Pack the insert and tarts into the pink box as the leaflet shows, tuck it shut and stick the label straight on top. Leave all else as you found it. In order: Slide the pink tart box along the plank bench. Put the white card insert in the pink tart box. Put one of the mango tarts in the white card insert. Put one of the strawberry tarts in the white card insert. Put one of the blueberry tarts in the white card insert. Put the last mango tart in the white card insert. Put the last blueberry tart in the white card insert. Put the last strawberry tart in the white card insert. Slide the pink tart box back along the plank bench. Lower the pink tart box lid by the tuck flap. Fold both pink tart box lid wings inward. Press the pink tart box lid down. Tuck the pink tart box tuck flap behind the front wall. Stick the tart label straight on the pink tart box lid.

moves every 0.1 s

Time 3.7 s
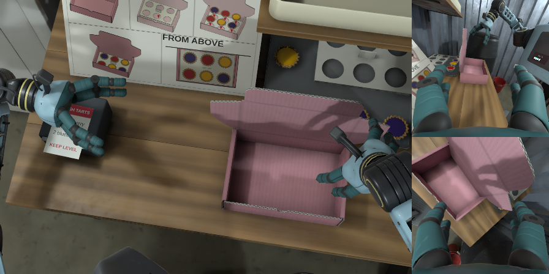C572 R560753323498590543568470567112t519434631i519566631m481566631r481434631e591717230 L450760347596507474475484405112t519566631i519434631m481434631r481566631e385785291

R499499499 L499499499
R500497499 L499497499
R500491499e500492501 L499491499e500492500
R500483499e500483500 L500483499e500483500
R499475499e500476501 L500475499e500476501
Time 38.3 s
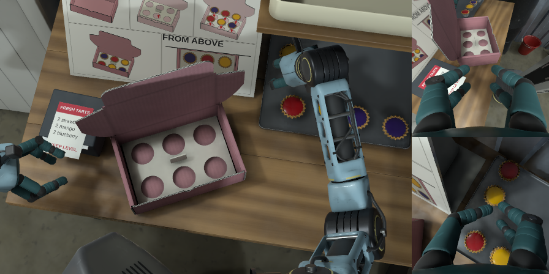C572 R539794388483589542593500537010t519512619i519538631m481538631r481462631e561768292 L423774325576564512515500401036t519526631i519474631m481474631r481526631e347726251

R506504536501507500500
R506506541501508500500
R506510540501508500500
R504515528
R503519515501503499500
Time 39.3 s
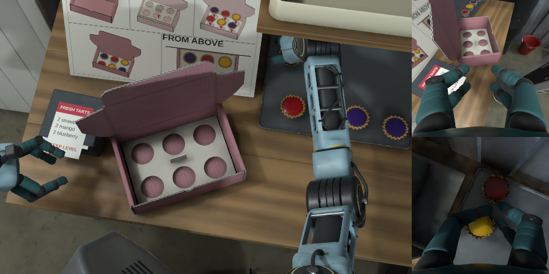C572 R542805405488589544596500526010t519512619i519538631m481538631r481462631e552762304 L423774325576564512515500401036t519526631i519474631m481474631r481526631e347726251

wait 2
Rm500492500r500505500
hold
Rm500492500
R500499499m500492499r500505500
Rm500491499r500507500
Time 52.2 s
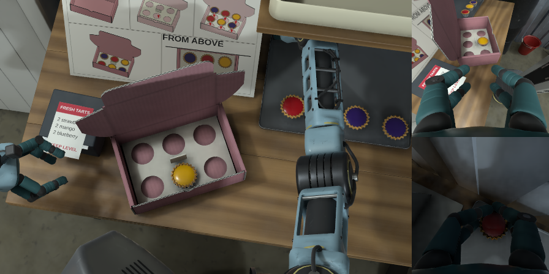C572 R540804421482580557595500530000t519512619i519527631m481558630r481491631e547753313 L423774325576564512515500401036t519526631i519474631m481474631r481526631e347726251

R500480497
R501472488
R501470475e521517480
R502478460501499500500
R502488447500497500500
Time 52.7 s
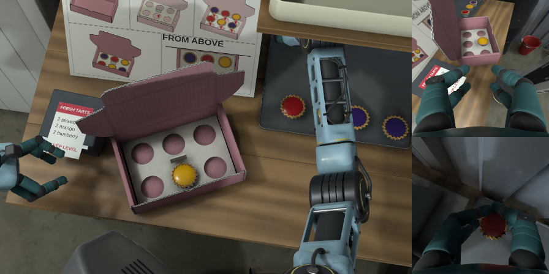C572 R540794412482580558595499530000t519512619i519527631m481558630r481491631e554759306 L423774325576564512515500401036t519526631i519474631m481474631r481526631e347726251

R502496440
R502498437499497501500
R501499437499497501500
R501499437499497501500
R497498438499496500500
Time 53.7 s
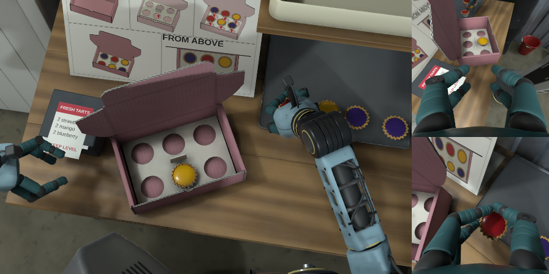C572 R531788359472579554589499546000t519512619i519527631m481558630r481491631e571772264 L423774325576564512515500401036t519526631i519474631m481474631r481526631e347727251

R459486456499487500500
R455486460499486500500
R451486465499486501500
R448487470499486501500
R445490478499487501500
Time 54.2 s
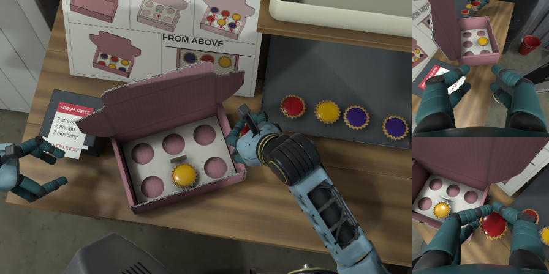C572 R509783344463580547578499563000t519512619i519527631m481558630r481491631e570773262 L423774325576564512515500401036t519526631i519474631m481474631r481526631e347727252

R442492487500488501500
R440495495500489501500
R439497501500491501500
R439499504500492501500
R442500505500492501500
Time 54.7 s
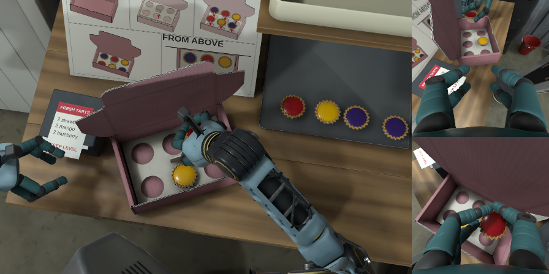C572 R482781344456580541568499573000t519512619i519527631m481558630r481491631e557777276 L423774325576564512515500401036t519526631i519474631m481474631r481526631e347727252

R454505504500493501500
R468510502
R484509501
R494506500
R499502499500499500500
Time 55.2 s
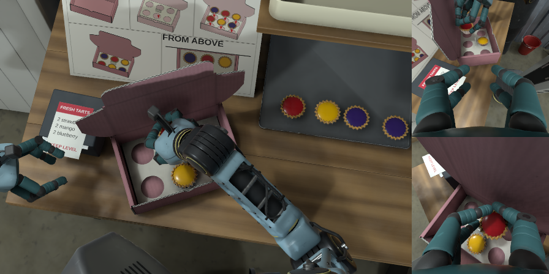C572 R471785345454580539564500577000t519512619i519527631m481558630r481491631e548778281 L423774325576564512515500401036t519526631i519474631m481474631r481526631e347727251

R500500499500499500500
hold
hold
hold
R501509500
R500519502
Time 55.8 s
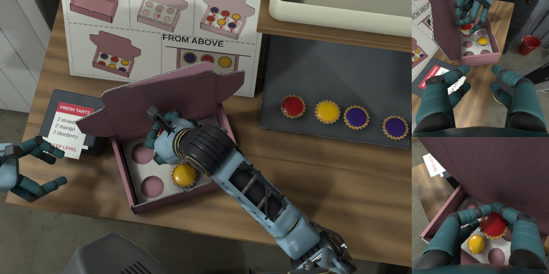C572 R471785345454580538564500577000t519512619i519527631m481558630r481491631e548778281 L423774325576564512515500401036t519526631i519474631m481474631r481526631e347727251

R499529503
R499532503
R500531502
R500526501
R501522500
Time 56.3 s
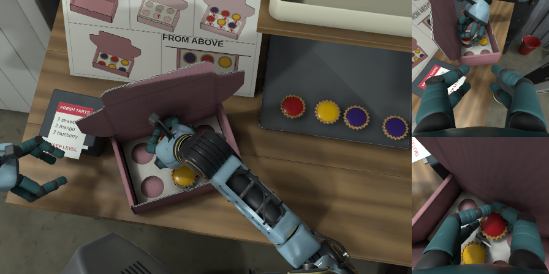C572 R470799347454580538564500577000t519512619i519527631m481558630r481491631e549780276 L423774325576564512515500401036t519526631i519474631m481474631r481526631e347727251

R501519500e504500496
R501512499
R501506499
R501501499
hold
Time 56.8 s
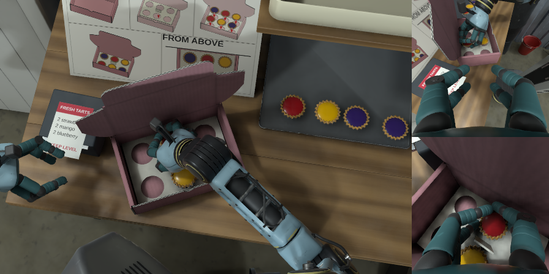C572 R470804347454580538564500577000t519512619i519527631m481558630r481491631e550780275 L423774325576564512515500401036t519526631i519474631m481474631r481526631e347727251

hold
Rm500501500r500496499
Rm500500501
Rm500499501r500496499
Rm500500501r500495500
Rm500502500r500497501
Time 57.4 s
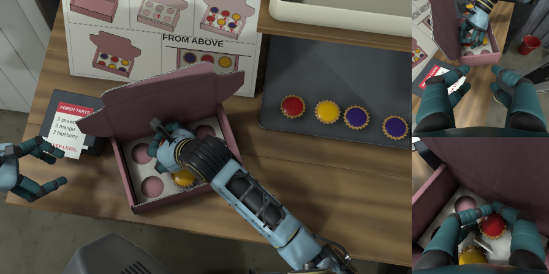C572 R470804347454580538564500577000t519512619i519527631m481559631r481486631e550780275 L423774325576564512515500401036t519526631i519474631m481474631r481526631e347727251

hold
Rm500502500
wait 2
R501498499 L501497499
R501492499e500492500 L501492499e500494500
R501483499e500483500 L501483499e500485500
R501475499e500476501 L501475499e500477500
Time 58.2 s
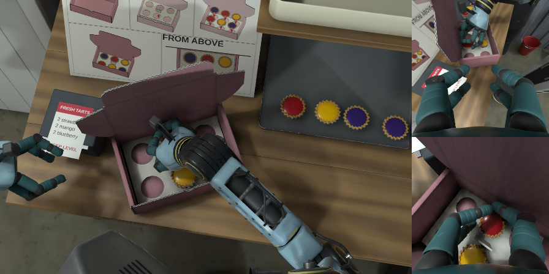C572 R470800347454580538564500577000t519512619i519527631m481562631r481485631e550777275 L423771325576564512515500401036t519526631i519474631m481474631r481526631e347724251

R501469499e499474502 L501469499e500473500
R501469499e499474502 L501469499e500473500
R501472500e500474501 L501472499e500475500
R501474500e500474501 L501474498e500475500
R501474499e500474500 L501474498e500475500
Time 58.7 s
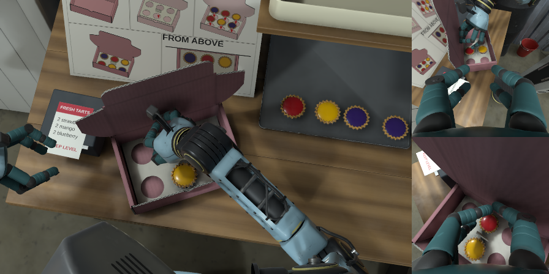C572 R470787347454580538564500577000t519512619i519527631m481562631r481485631e550766276 L423758325576564512515500401036t519526631i519474631m481474631r481526631e347712251

R501474499e500474500 L501474499e500475500
R501478499e500475499 L501477499e501478501
R501485499e500479498 L501485499e501484501
hold
R501498499
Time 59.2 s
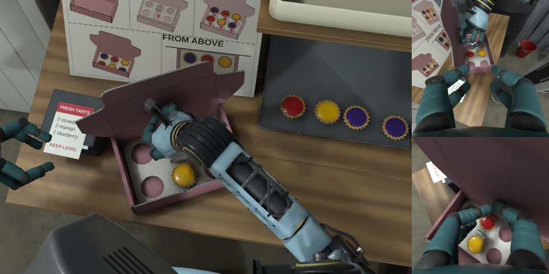C572 R470780347454580538564500577000t519512619i519527631m481562631r481485631e550756275 L423751325576564512515500401036t519526631i519474631m481474631r481526631e347703252

hold
hold
hold
R509499497
R518500496501502501500
R533501493501504501500
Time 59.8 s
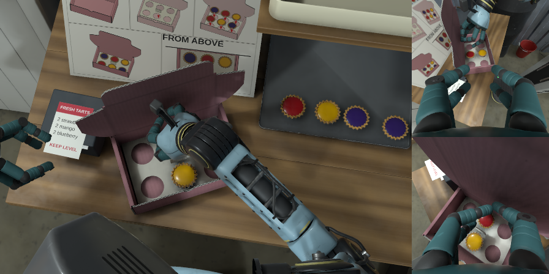C572 R474780346454579539565500576000t519512619i519527631m481562631r481485631e552756273 L423751325576564512515500401036t519526631i519474631m481474631r481526631e347703251

R546501491502505501500
R557501489502505501500
R562501489502506501500
R564502491502506501500
R565503494502507501500
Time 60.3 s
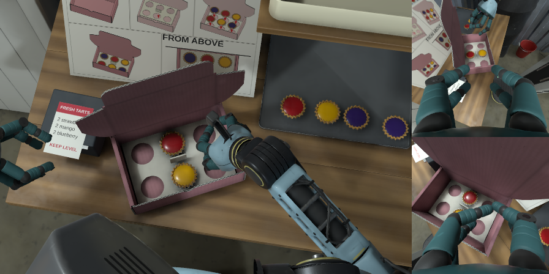C572 R500781342456577546571499570000t519512619i519527631m481562631r481485631e570749259 L423751325576564512515500401036t519526631i519474631m481474631r481526631e347703251

R564505500502507501500e541467474
R564507506502507501500e536467480
R564508510502507501500
R564508512502507501500
R564508513502508501500
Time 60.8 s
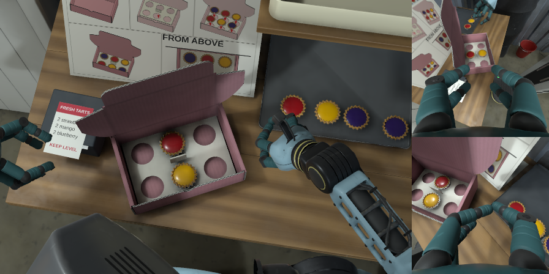C572 R528784345459575552578499563000t519512619i519527631m481562631r481485631e586735249 L423751325576564512515500401036t519526631i519474631m481474631r481526631e347703252

R563508513502508501500
R563508512502508501500
R563508512503508501500
R563509512503508501500
R563510512503508501500
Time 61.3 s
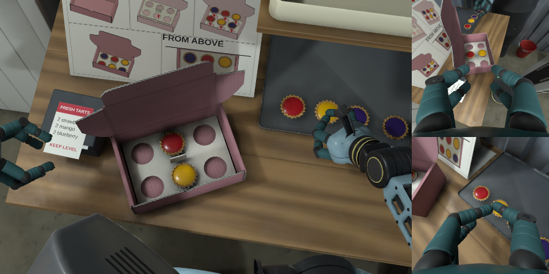C572 R557788350464572559585499553000t519512619i519527631m481562631r481485631e591726246 L423751325576564512515500401036t519526631i519474631m481474631r481526631e347703252

R563510511503509501500
R563510510502509501500
R561509510502509501500
R556509510502508501500
R545507508502507501500
